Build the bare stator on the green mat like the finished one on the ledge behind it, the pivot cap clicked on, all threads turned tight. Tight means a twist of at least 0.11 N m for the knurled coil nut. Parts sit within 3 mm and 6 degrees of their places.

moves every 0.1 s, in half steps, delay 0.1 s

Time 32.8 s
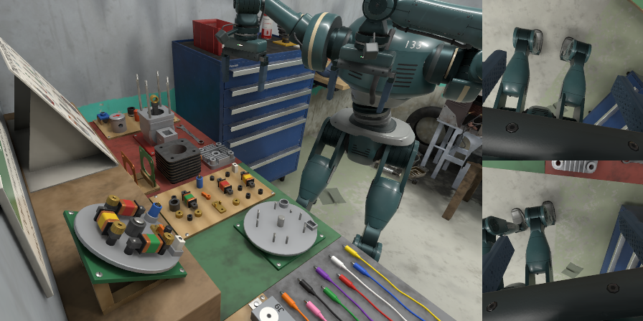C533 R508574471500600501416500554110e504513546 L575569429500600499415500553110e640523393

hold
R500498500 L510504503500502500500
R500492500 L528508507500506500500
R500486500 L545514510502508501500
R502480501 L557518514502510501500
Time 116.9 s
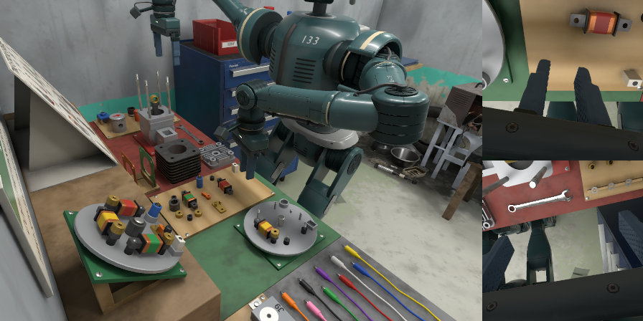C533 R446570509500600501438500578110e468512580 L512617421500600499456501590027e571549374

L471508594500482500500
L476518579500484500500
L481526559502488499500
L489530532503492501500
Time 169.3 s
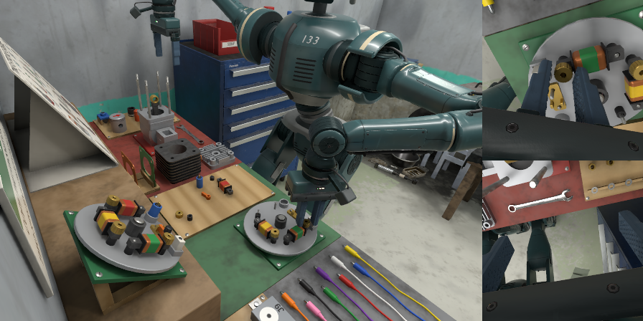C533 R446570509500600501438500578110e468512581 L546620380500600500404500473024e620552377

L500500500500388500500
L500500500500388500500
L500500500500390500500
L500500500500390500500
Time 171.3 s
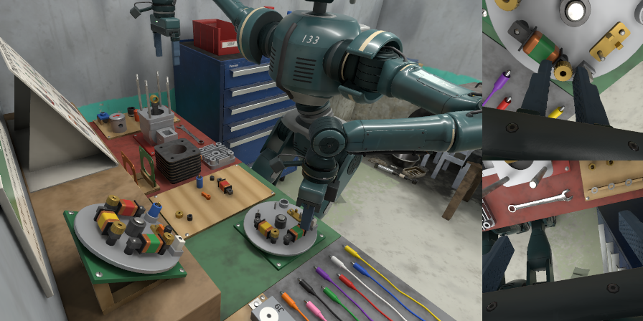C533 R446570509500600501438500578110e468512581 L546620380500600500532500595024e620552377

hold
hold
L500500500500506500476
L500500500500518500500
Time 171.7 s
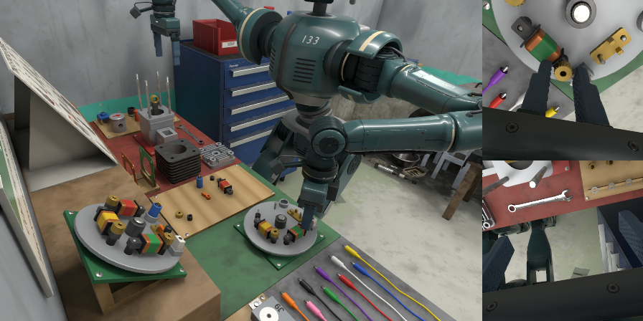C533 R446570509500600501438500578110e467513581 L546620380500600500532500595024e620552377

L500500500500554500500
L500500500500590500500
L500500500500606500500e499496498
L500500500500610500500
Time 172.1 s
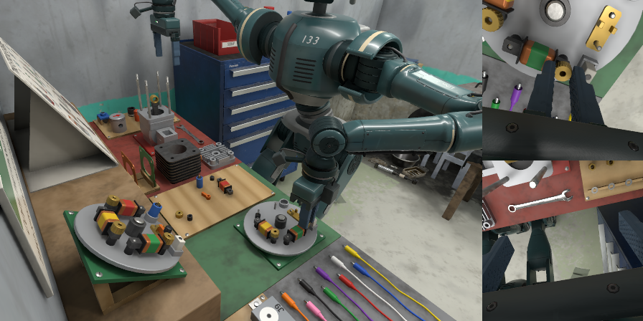C533 R446570509500600501438500578110e467512581 L546620380500600500579500561017e620552377

L500500500500612500500
L500500500500610500500
L500500500500610500500
L502500499500610500500e499494498
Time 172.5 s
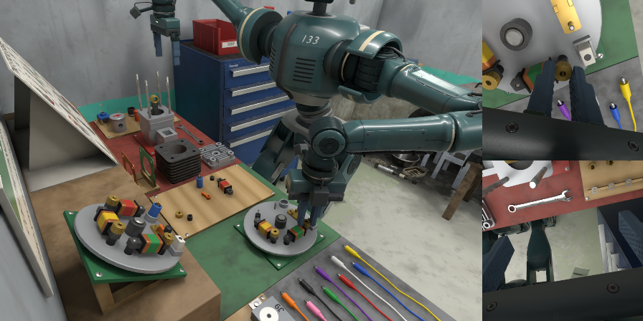C533 R446570509500600501438500578110e467512581 L546620380500600500598500482017e620552377

L502500499500612500500
L502500499500610500500
L502500499498610501500
L502500499498610501500
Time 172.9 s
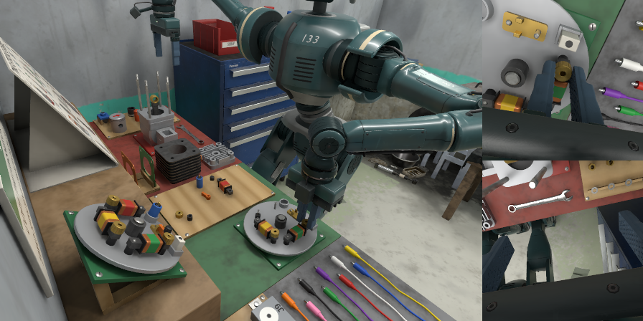C533 R446570509500600501438500578110e467512581 L546620380500600500552500415017e620552377

L502500499500610500500
L502500499499610498500
Re502500499 L502500499499610498500e499494498
L504500499500610500500
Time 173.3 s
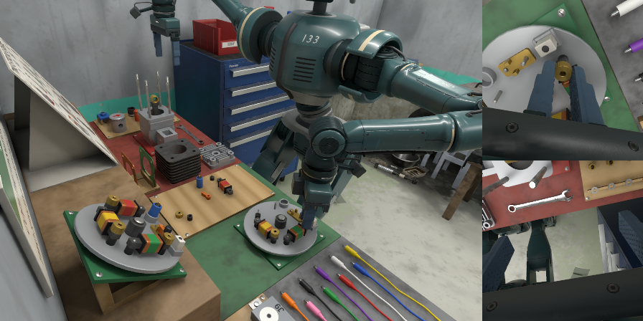C533 R446570509500600501438500578110e468512581 L546620380500600500472500404017e620552377

L504500499498610501500
L503500497497610499500
L501500497499610498500
L501500497499610498500e499496498
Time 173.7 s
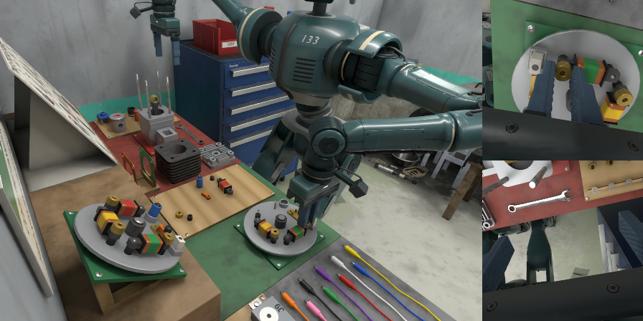C533 R446570509500600501438500578110e468512581 L546620380500600500415500447017e620552377

L501500497498610501500
L501500497498610501500
L501500497500610500500
L501500497500610500500
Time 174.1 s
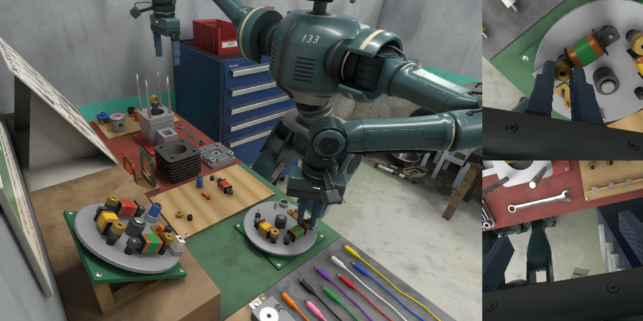C533 R446570509500600501438500578110e467512581 L546620380500600501407500538017e620552377

Re502500499 L501500497498610501500e500494500
L501500497498610501500
L501500497498608501500
L501500497497598499500
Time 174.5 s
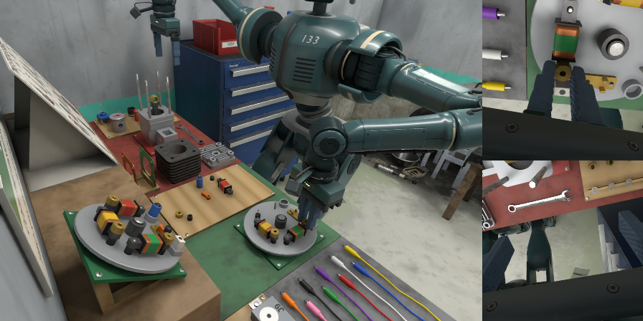C533 R446570509500600501438500578110e468512581 L546620380500600500465499594017e620551377

L499498498497560499500
L499498498500522500500
L499498498500504500500
hold
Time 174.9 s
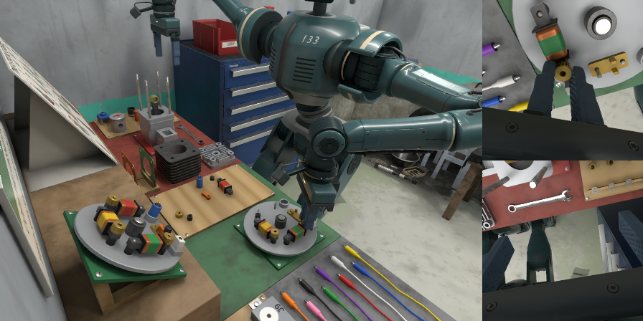C533 R446570509500600501438500578110e468512581 L546620380500600500492500600017e620551377

L499498498500498500510
L499498498498492501507
L500500500500482500500
L501502502500446500500
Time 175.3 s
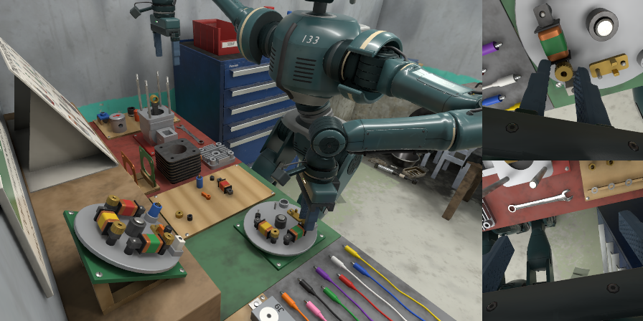C533 R446570509500600501438500578110e468512581 L546620380500600500487500599024e620551377

L500500500500408500500
Re500502500 L500500500500392500500e500496500
L500500500500390500500
L500500500500390500500
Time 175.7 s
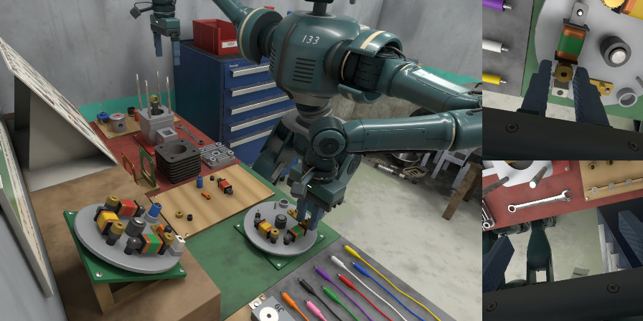C533 R446570509500600501438500578110e468512581 L546620380500600500421500562024e620551377

L500500500500390500500
L500500500501390502500
L500500500501390502500
L500500500500390500500e499496498
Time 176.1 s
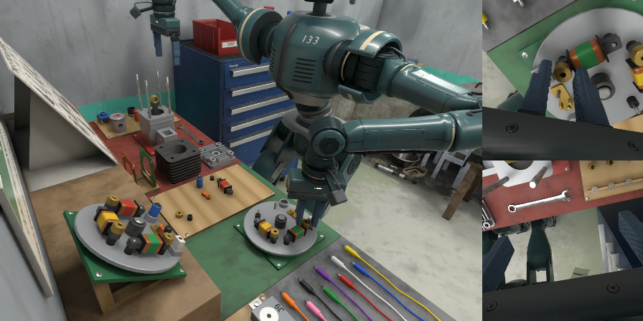C533 R446570509500600501438500578110e468512581 L546620380500600500401500483024e620552377

L500500500502390499500
L500500500500390500500
L500500500500390500500
L500500500500390500500
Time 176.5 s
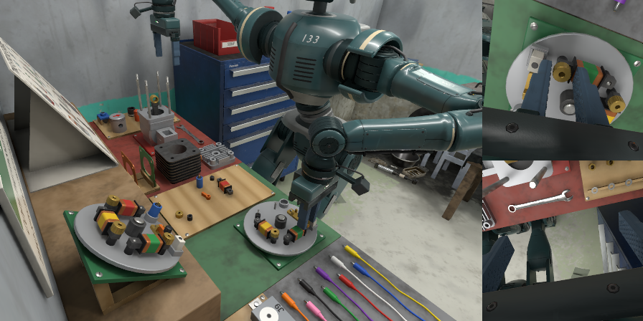C533 R446570509500600501438500578110e468512581 L546620380500600500446500416024e620552377

L500500500500390500500
Re502500499 L500500500500388500500e500494500
L500500500500388500500
L500500500500390500500
